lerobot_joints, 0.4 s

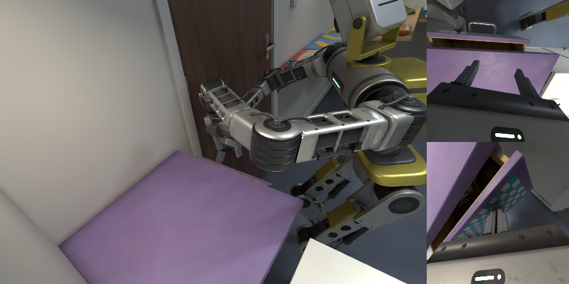R joints 62 31 -84 87 -108 35 -154, 524 -6 73, 34 62 -71, 53 -75 -40, 2. L joints 99 29 -93 91 102 -97 -64, 446 113 251, -11 5 -99, -79 60 11, 78. Torso joints 334. Base. Camera 340 709 719, 20 -79 -58, -98 -14 -15
{"right_j1.pos": 61.5, "right_j2.pos": 31.3, "right_j3.pos": -84.3, "right_j4.pos": 86.9, "right_j5.pos": -107.7, "right_j6.pos": 35.0, "right_j7.pos": -153.8, "right_grip.pos": 2, "left_j1.pos": 99.0, "left_j2.pos": 29.0, "left_j3.pos": -92.6, "left_j4.pos": 91.4, "left_j5.pos": 102.1, "left_j6.pos": -96.8, "left_j7.pos": -64.5, "left_grip.pos": 71, "t1.pos": 333.6, "forward.pos": 0.0, "left.pos": 0.0, "turn_left.pos": 0.0}

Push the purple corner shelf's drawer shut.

{"right_j1.pos": 62.3, "right_j2.pos": 25.9, "right_j3.pos": -84.0, "right_j4.pos": 81.3, "right_j5.pos": -107.4, "right_j6.pos": 34.7, "right_j7.pos": -154.1, "right_grip.pos": 6, "left_j1.pos": 98.9, "left_j2.pos": 29.0, "left_j3.pos": -92.7, "left_j4.pos": 91.3, "left_j5.pos": 102.1, "left_j6.pos": -96.7, "left_j7.pos": -64.5, "left_grip.pos": 71, "t1.pos": 333.7, "forward.pos": 0.0, "left.pos": 0.0, "turn_left.pos": 0.0}
